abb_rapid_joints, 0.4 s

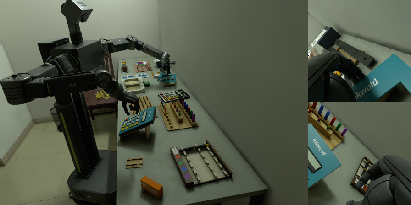R joints 113 83 -113 119 84 -52 13, 472 -315 212, 0 0 -100, 91 42 0, 14, tips 13 21 105, 13 58 106, 6 36 62, -8 33 55, -18 33 50. L joints 89 73 -117 76 56 -74 112, 451 624 68, -1 4 -100, 10 -99 -4, 39, tips 13 -13 104, 20 -64 105, 6 -64 105, -8 -34 48, -18 -34 44. Torso joints 703. Base. Camera 777 -1018 640, -25 86 -45, 97 24 -7
T_ROB_R: MoveAbsJ [112.6,83.4,-112.9,118.9,84.4,-52.0,12.6], vmax, fine, tool0;
T_ROB_R: g_MoveTo 13.6;
T_ROB_R: Set_thumb [12.8,20.8,104.8];
T_ROB_R: Set_index [12.5,57.7,105.5];
T_ROB_R: Set_middle [5.7,36.2,61.7];
T_ROB_R: Set_ring [-8.3,33.3,55.1];
T_ROB_R: Set_little [-17.7,32.9,50.3];
T_ROB_L: MoveAbsJ [89.5,73.3,-116.7,76.2,56.2,-73.9,112.3], vmax, fine, tool0;
T_ROB_L: g_MoveTo 38.6;
T_ROB_L: Set_thumb [12.8,-13.1,104.3];
T_ROB_L: Set_index [19.8,-64.3,105.4];
T_ROB_L: Set_middle [5.6,-64.3,104.8];
T_ROB_L: Set_ring [-7.9,-34.1,48.5];
T_ROB_L: Set_little [-18.0,-33.8,43.6];
Set_torso [703.5];
Set_base [0.0,0.0,0.0];

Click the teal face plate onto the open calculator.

T_ROB_R: MoveAbsJ [111.8,83.4,-112.1,118.8,84.4,-52.0,12.6], vmax, fine, tool0;
T_ROB_R: g_MoveTo 13.3;
T_ROB_R: Set_thumb [12.7,21.0,104.8];
T_ROB_R: Set_index [12.3,58.0,105.5];
T_ROB_R: Set_middle [5.7,36.3,61.9];
T_ROB_R: Set_ring [-8.4,33.5,54.6];
T_ROB_R: Set_little [-17.5,32.9,50.5];
T_ROB_L: MoveAbsJ [99.6,76.1,-116.0,95.3,50.3,-80.7,105.5], vmax, fine, tool0;
T_ROB_L: g_MoveTo 23.8;
T_ROB_L: Set_thumb [13.7,-25.8,102.3];
T_ROB_L: Set_index [19.0,-58.9,104.1];
T_ROB_L: Set_middle [5.4,-57.8,103.3];
T_ROB_L: Set_ring [-8.9,-35.2,47.4];
T_ROB_L: Set_little [-18.0,-35.0,42.5];
Set_base [0.1,-0.2,0.0];
